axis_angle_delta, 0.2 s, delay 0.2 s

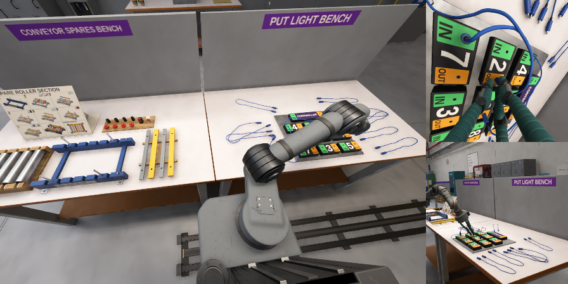R 487 -503 53, 47 -5 -88, 45 87 20, 17. Base. Head -8 55. Camera 9 161 787, 57 -8 -82, -14 -99 0

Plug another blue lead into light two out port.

position: 0.0 0.0 -0.1; rotation: 0.45 0.89 0.01 1.5; gripper: 2.9
base: 0.0 0.0 0.0
head: -0.2 0.0
